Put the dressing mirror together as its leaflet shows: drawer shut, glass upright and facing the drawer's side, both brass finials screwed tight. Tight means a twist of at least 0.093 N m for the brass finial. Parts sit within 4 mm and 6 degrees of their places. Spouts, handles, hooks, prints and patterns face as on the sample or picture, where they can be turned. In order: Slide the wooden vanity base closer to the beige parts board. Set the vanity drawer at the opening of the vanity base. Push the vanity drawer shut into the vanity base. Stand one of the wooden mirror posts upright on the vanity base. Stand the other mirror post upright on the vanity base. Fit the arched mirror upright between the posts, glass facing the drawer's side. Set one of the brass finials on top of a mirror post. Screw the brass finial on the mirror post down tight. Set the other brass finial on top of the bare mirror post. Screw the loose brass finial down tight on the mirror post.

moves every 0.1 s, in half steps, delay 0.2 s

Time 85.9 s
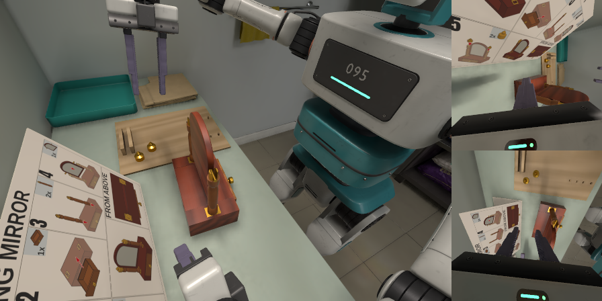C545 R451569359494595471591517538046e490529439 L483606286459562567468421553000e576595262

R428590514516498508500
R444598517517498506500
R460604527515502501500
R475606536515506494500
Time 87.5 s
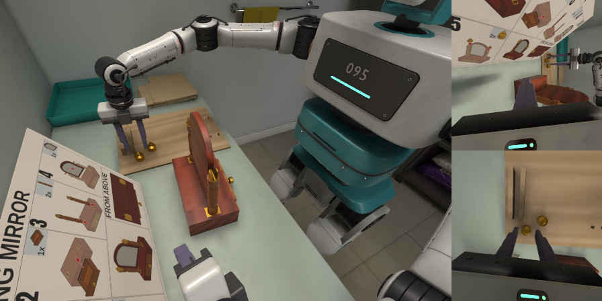C545 R429631378500600500594500534046e485551427 L483606286459562567468421553000e576595262

R500536500
R498538499
R500534500
R500526500
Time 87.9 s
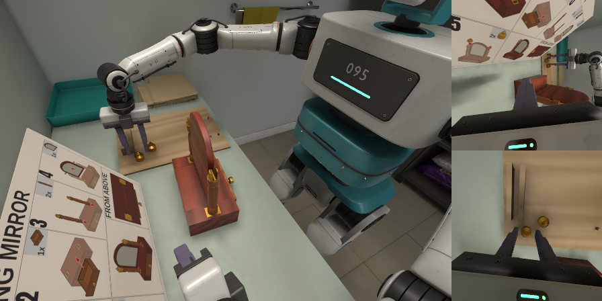C545 R429637378500600500594500534046e485554425 L483606286459562567468421553000e576595262

R500514500
hold
hold
R500500500500500500460
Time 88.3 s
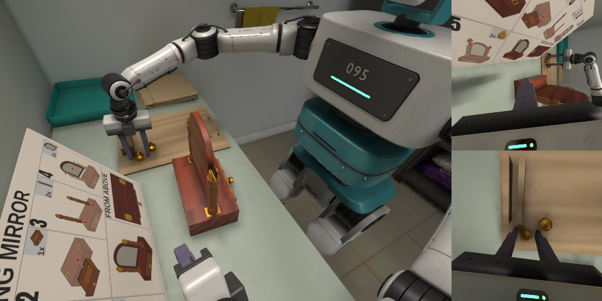C545 R429642378500600500594500534046e485556424 L483606286459562567468421553000e576595262

R497500501500500500460
R500500500500500500460
hold
R500500500500500500460
hold
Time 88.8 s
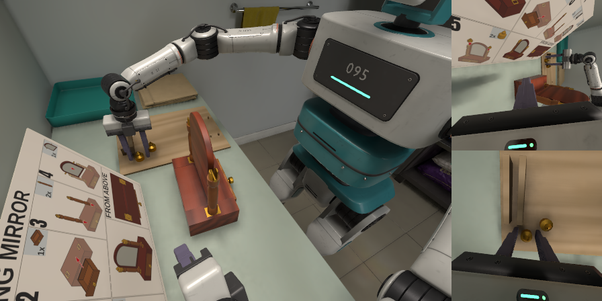C545 R429642378500600500594500534032e485556424 L483606286459562567468421553000e576595262

hold
hold
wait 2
R503480499500498500500 L515502507
R508458496500494500500 L534504518
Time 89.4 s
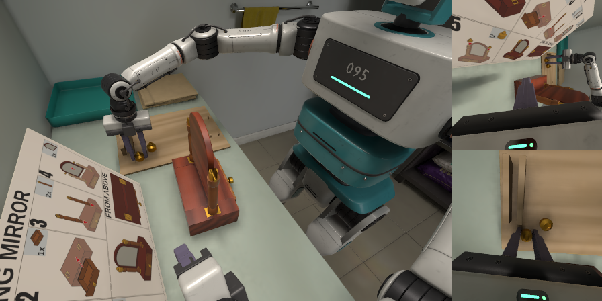C545 R429642378500600500594500534031e485556424 L483606286459562567468421553000e576595262

R523432493500486500500 L561510531
R540412486500476500500 L584516545500502500500e568552510
R556402483500468500500 L592524558500506500500e574554518
R565400482501464498500 L589530568500508500500e575548523
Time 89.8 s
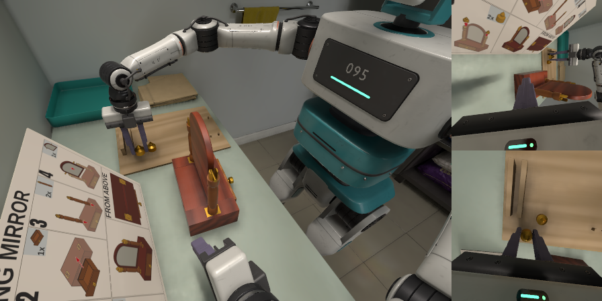C545 R433628376499600499590501544031e485549430 L495609292459562567468421553000e587603263

R569402483501462498500 L575536580503508499500
R573404484501462498500 L556538586503510499500
R577406485501462498500e511454518 L522534585500510500500
R580408487501462498500 L493530578500508500500
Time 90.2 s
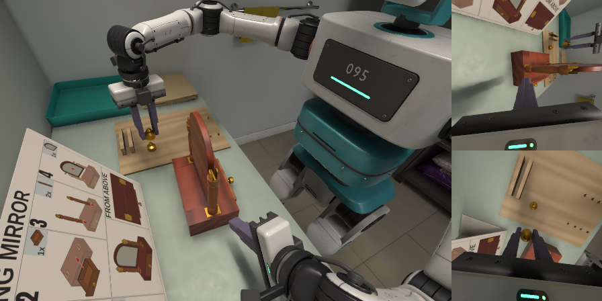C545 R449606372499600499574501567031e487540437 L512616309463562569471421554000e601613269

R584412488501462498500 L479528558503506499500
R586418488501464498500 L475528536
R580438489503468499500 L485530518500502500500
R569462489501474498500 L495528509
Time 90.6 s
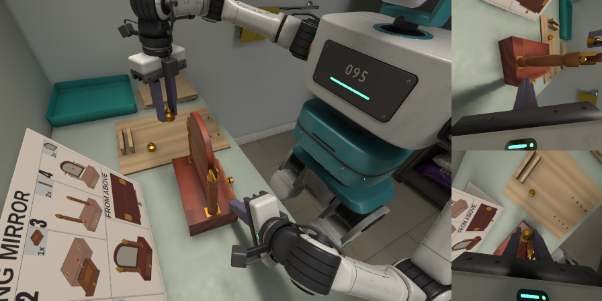C545 R467586369499600499552501586031e490532440 L508623322466561571473421555000e598616275

R546490488501484496500 L499524502
R523512489501494496500 L500518500
R507514492501498498500 L498520499
R499506496
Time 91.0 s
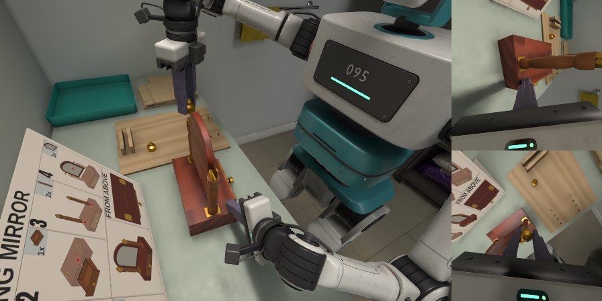C545 R478583367500600500540500592031e490530439 L508626323466560572475420555000e599616276

hold
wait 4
R496502501
hold
hold
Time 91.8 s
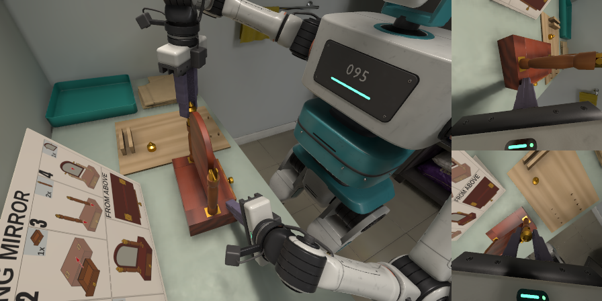C545 R478583366500600500540500592031e490530439 L508626323466560572475420554000e599617276

hold
R499508497
R499514497
R499518497
R498516499498500499500
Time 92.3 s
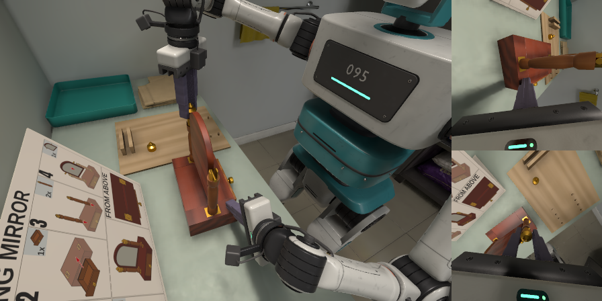C545 R478585366500600500540500592031e490531439 L508626323466560572475420554000e599617276

R498514499
R498512499
R498508499
hold
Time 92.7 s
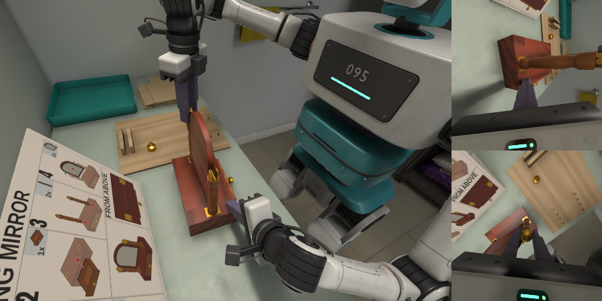C545 R478587366500600499540501592031e489532440 L508626323466560572475420554000e599617276

hold
R496502499
hold
hold
hold
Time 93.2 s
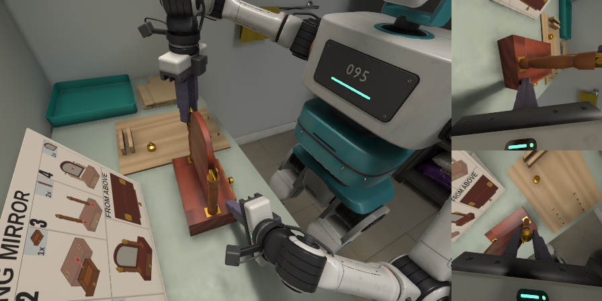C545 R478587366500600500540500592031e489532439 L508626323466560572475420554000e599617276

R497504501500514500504
R497508501500534500500
R499508504500568500500
R501508504500600500500
